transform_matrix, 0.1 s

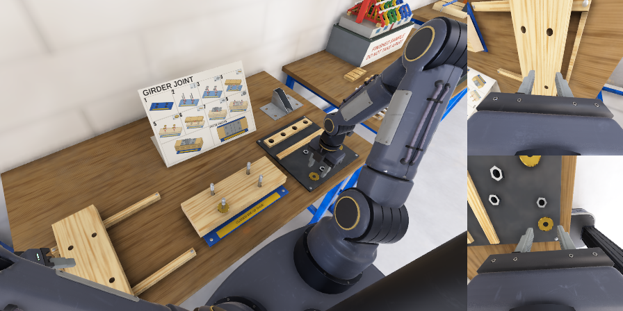R 293 -402 51, 0 0 -100, -100 -2 0, 49. L 431 407 98, 12 -42 -90, 5 91 -42, 42. Base. Camera 43 192 760, 51 -41 -76, -59 -80 3
right matrix: 0.020 -1.000 -0.001 0.293 -1.000 -0.020 0.003 -0.402 -0.003 0.001 -1.000 0.051; gripper: 0.049
left matrix: -0.992 0.052 0.116 0.431 -0.002 0.907 -0.421 0.407 -0.127 -0.418 -0.899 0.098; gripper: 0.042
base: 0.000 0.000 0.000

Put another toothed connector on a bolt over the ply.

right matrix: 0.019 -1.000 0.001 0.293 -1.000 -0.019 -0.002 -0.402 0.002 -0.001 -1.000 0.043
left matrix: -0.992 0.052 0.117 0.430 -0.002 0.907 -0.422 0.407 -0.128 -0.418 -0.899 0.098
